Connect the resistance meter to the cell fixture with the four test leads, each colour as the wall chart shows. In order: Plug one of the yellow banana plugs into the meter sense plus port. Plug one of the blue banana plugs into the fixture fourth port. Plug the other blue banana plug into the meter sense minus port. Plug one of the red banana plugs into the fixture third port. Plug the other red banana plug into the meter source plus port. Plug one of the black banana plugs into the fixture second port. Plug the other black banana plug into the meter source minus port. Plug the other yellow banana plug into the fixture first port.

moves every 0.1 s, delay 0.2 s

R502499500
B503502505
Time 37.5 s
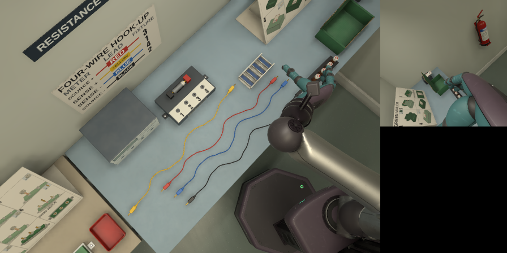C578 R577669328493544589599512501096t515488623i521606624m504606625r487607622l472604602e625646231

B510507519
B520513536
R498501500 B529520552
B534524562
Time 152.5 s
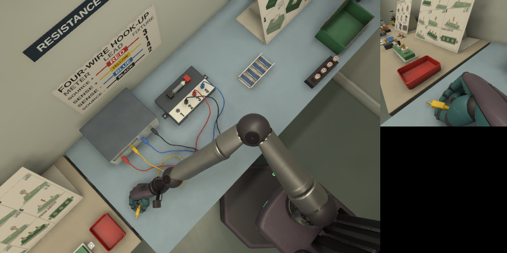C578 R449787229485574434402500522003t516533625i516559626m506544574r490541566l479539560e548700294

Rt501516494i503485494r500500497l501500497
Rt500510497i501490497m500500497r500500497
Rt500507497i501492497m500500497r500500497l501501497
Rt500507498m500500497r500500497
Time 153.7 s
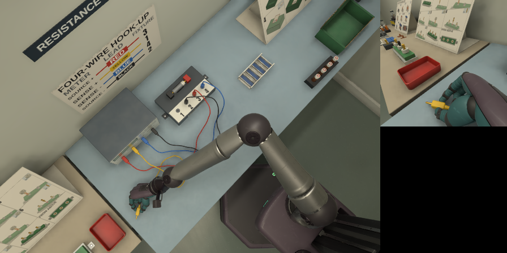C578 R450785230485574434402500522002t516534624i516558625m507544565r490541558l479541552e549696292

R530468535516503494500t501509497m500500499r500501499
R537468546521505492500r500501499
R543468553524505490500t501511497i501490497m500500499
R546468558525506490500t501512497i502488496
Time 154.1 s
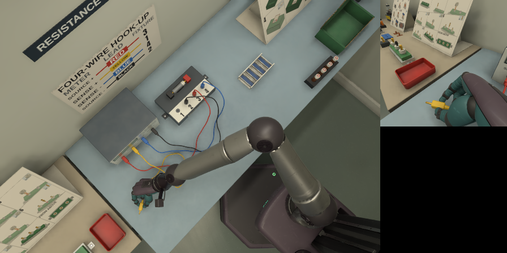C578 R456777238487582445403501524002t516534624i516558625m507545564r490542557l478542551e556675280

R547467561526506489500t501514496i502486495
R548468562527507489500t502515495i503484494
R549470562527507489500t502517494i503483493
R550473562527507489500
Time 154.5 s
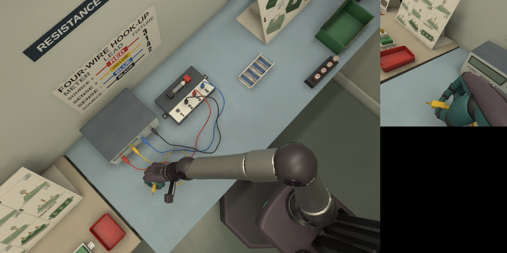C578 R469769255493594467405504530002t516535624i516558626m507545563r490543557l478542551e564660262

R550477563527506488500
R549479564527506488500
R548482564527506487500
R544484564527506487500
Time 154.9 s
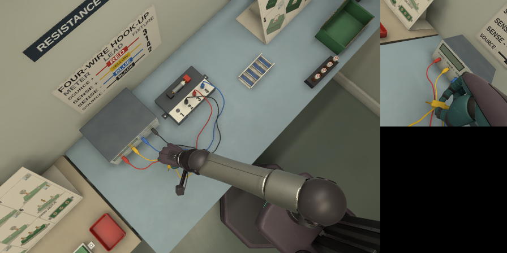C578 R486760279504600499408504540002t516535624i516558625m507545563r490543557l478542551e573651240

R537486563527506486500
R521489562527506486500
R503492561527506486500
R483498559527506487500e429547468
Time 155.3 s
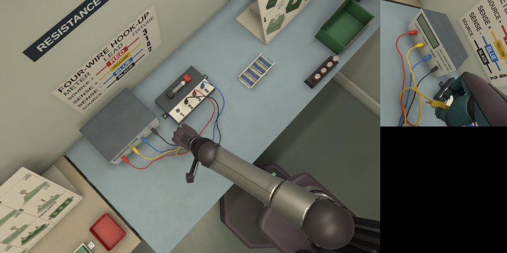C578 R499755301518595527412503547002t516535624i516558625m507545563r490543557l478542551e570653230

R470503556526506487500e421560473
R465510547523505488500e425567479
R466516538519503490500
R475524526515502493500
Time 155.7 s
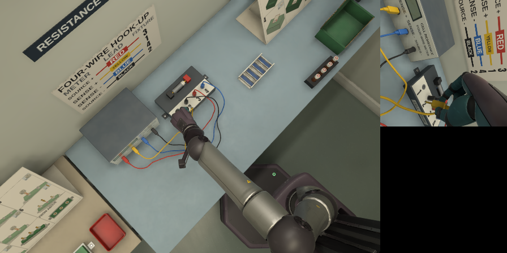C578 R495754320533580550416501554002t516535624i516558625m507545563r490543557l478542551e548669222

R484528516511501495500
R493531508508501497500
R497530503506501498500t502511496i502488496m500500499r500501499l500500499
R499525501t501507498i501493498
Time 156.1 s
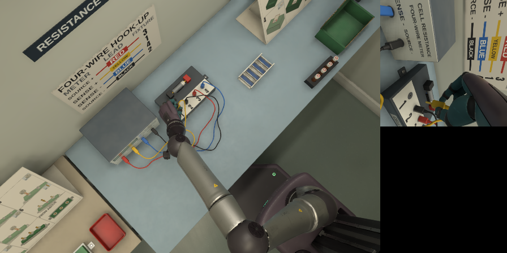C578 R487761329541568560418499557002t516535624i516558625m507545563r490543557l478542551e534686218

R500518500503500499500
R501510501m500500501l500500501
R502505500r500499501
hold
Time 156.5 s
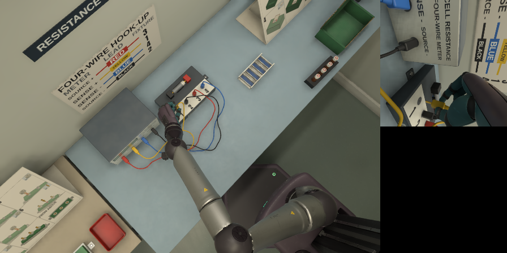C578 R486769330542565563418498557003t517534624i516558626m507545562r490544556l478542550e530694216

hold
hold
R501502500499500498500
R500504500498500497500
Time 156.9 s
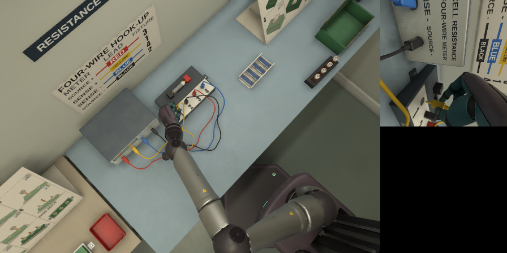C578 R486770330542564564418498557003t517534624i516558626m507545563r490543557l478542552e530695215

R500505501498500497500
R501506501
R501505500
R501505499
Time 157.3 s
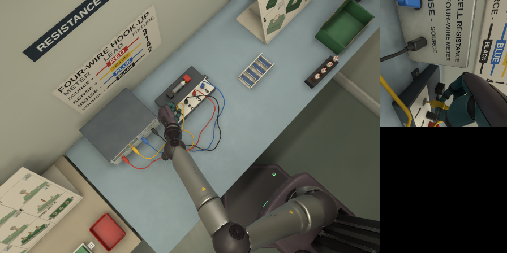C578 R486771330544564563418501557003t517534624i516558626m507545563r490543557l478542552e529694217

hold
hold
hold
R503504500t501509497i502490497l501500500
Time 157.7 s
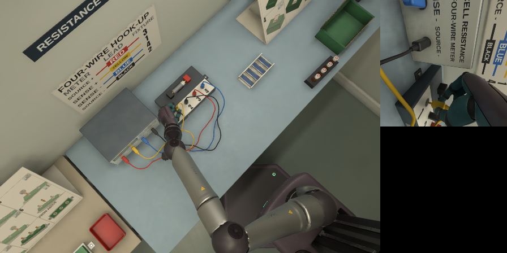C578 R486773330545564563418501557003t516534624i516559626m507545563r490543557l478542552e529695217

R504507500t501514496i502486495
R505510499t502516495i503484494r500500499
R505511499t503519493i504480492
R505511500t503522492i505477490m500500499
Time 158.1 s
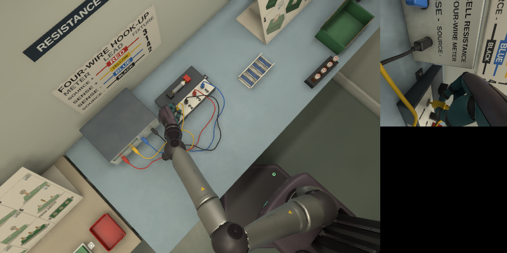C578 R486774329544564563418501557002t516535624i516559626m507545563r490543557l478542551e528696217

R505511499t503524490i504474488
R505511500t504527488i506471486
R505512500t506529486i507468483
R505511500r500501499l500500499
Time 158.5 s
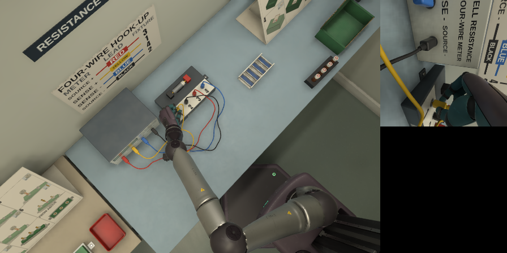C578 R486776329544564563418501557001t515536624i516559626m507545563r490543556l478542551e528698216

R506509499i507469484
Rt504529487
hold
hold
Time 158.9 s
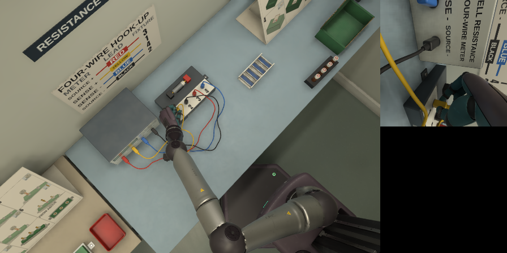C578 R487777329544564563418500557000t514537623i515560626m507545563r490543555l478542550e527699216

R503504500
R501500501
R501497501
R502495501
R502495500
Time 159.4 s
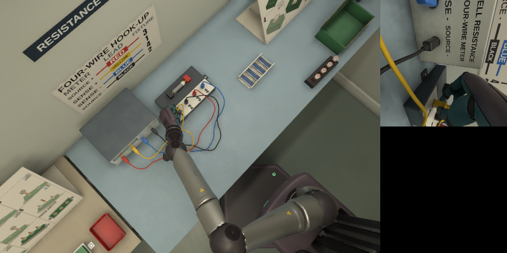C578 R486776329544564563418501557000t514537624i516559626m507545563r490543555l478542550e528698216

Rt503526488i506472486
Rt502522491i505476490
Rt501525489i505473488
Rt502528487i506470485
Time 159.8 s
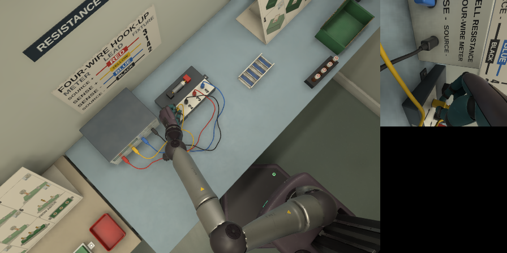C578 R486776329544564562418501557001t516536624i516559626m507545563r490543555l478542550e528697217

Rt502529486i507468484
Rt501515495i503483494
R501498500t499500500i499500500
Rt500498500i500502500
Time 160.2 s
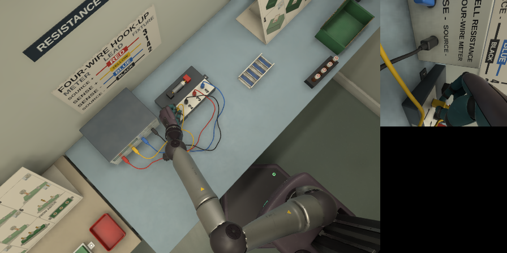C578 R487776329544564562418501557001t516536624i516559626m507545563r490543555l478542550e528697217

R499496498t499496500i499504500
R498493496t499490500i499509499m500500502r500499502l500499501
R495490492t499478500i500521499m500497504r500496504l501498505
R494485489499501500500t499478500i500520499m500500505r500499505l500499504
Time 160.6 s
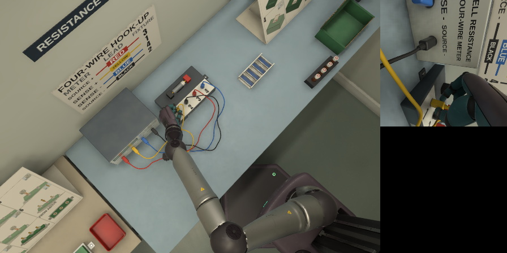C578 R486775329544564563418501557009t516531624i515565626m507545563r490543556l478541551e528697217

R492480486499502501500i500513500m499500506r500499503l501498504
R490475484498504504500i500505500m499500506r500501504l501499504
R488471481497506508500t500498500i500502500m500500505r500500504l501500504
R487467479494511513500i500502500m500500504
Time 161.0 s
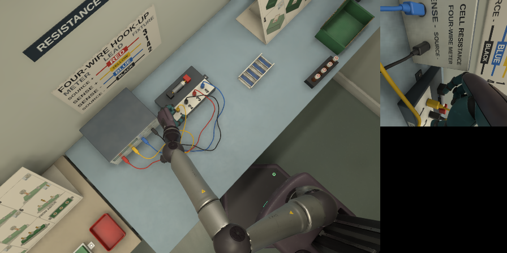C578 R485770326545565561419501559039t515510624i515584625m506544570r490541561l479539556e531693215

R493468479492516517500i500501500r500500502l500500502
R497466480490519520500i500499500
R499466478489521523500i500499500r500499501
R499467476488523524500r500499501
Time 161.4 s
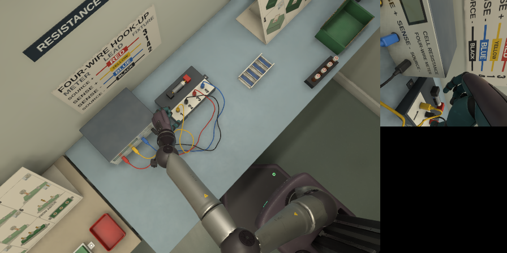C578 R481760318541577549429493570040t515509624i515585625m506544574r490541565l479539560e535685214

R499470474488524525500
R500475472488524526500
R501481469489523526500
R502486465490523527500
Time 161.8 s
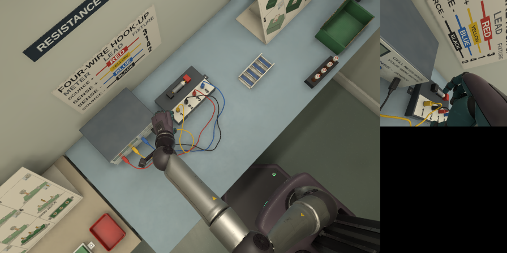C578 R480751309528592528452487587040t515509624i515584625m506544574r490540566l479539560e542678213

R502490462492523527500
R503493461493523527500
R503494460494523527500
R503495460495523528500
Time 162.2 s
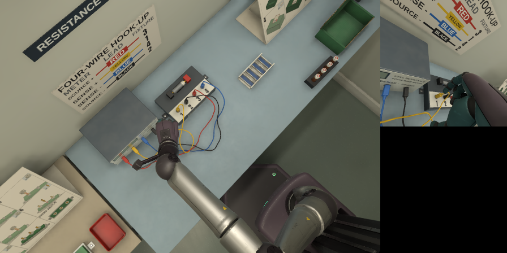C578 R479748299507599515477487596040t515509624i515584625m506544574r490540566l479539560e546675208

R503495459495524528500
R503496459496523527500
R503496461496522526500
R503497467497519522500
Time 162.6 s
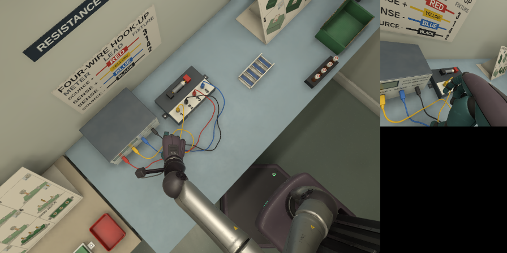C578 R479746284476596511510491599040t515509624i515584625m506544574r490540566l479539560e555676193

R503498474497515517500
R502498483498510511500
hold
R501499497
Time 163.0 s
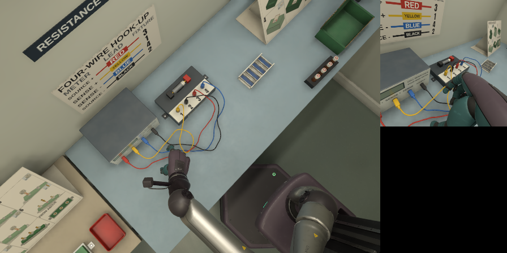C578 R479745274458590514529499596040t515509624i515584625m506544574r490540566l479539560e560680184

hold
hold
hold
hold
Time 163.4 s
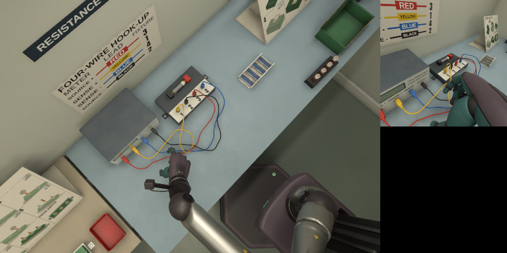C578 R479745273457589514531500595040t515509624i515584625m506544574r490540566l479539560e561680183

hold
hold
hold
hold
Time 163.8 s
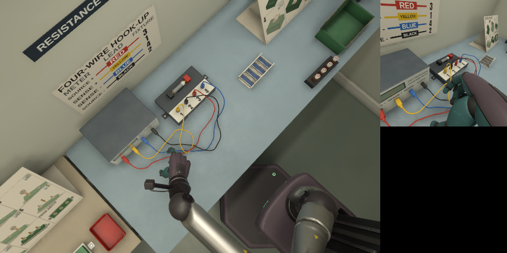C578 R479745273457589514531500595040t515509624i515584625m506544574r490540566l479539560e561680183

hold
hold
hold
hold
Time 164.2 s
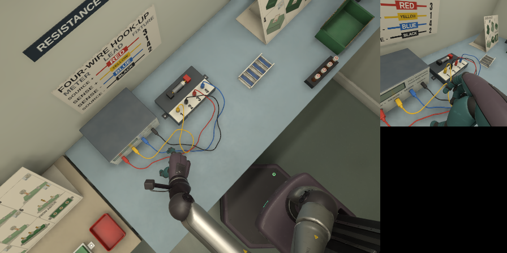C578 R479745273457589514531500595040t515509624i515584625m506544574r490540566l479539560e561680183

done
